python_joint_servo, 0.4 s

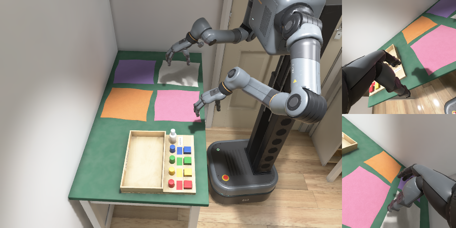R joints -8 16 -33 126 -15 -82 41, 453 -139 230, 1 1 -100, 99 -13 1, 86, tips 17 -3 124, 28 97 125, 6 100 125, -17 99 121. L joints 20 72 -84 136 -13 -66 97, 347 158 169, -1 0 -100, -100 4 1, 84, tips 17 3 125, 28 -95 127, 6 -100 124, -17 -99 121. Torso joints 849. Base. Camera 602 1020 1051, -6 -69 -72, -100 9 0
right.servo_j([-0.140, 0.277, -0.583, 2.193, -0.270, -1.431, 0.723])
right.gripper.move(0.086)
right.move_thumb(0.017, -0.003, 0.124)
right.move_index(0.028, 0.097, 0.125)
right.move_middle(0.006, 0.100, 0.125)
right.move_ring(-0.017, 0.099, 0.121)
left.servo_j([0.343, 1.259, -1.460, 2.381, -0.218, -1.150, 1.688])
left.gripper.move(0.084)
left.move_thumb(0.017, 0.003, 0.125)
left.move_index(0.028, -0.095, 0.127)
left.move_middle(0.006, -0.100, 0.124)
left.move_ring(-0.017, -0.099, 0.121)
torso.move(0.849)
base.move(0.000, 0.000, 0.000)

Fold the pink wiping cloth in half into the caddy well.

right.servo_j([-0.152, 0.281, -0.585, 2.174, -0.274, -1.400, 0.731])
right.gripper.move(0.076)
right.move_thumb(0.017, 0.000, 0.123)
right.move_index(0.028, 0.093, 0.124)
right.move_middle(0.006, 0.094, 0.125)
right.move_ring(-0.017, 0.093, 0.121)
left.servo_j([0.476, 1.104, -1.446, 2.307, -0.078, -1.215, 1.614])
left.gripper.move(0.078)
left.move_thumb(0.017, 0.000, 0.124)
left.move_index(0.028, -0.094, 0.125)
left.move_middle(0.006, -0.094, 0.124)
left.move_ring(-0.017, -0.093, 0.121)
torso.move(0.848)
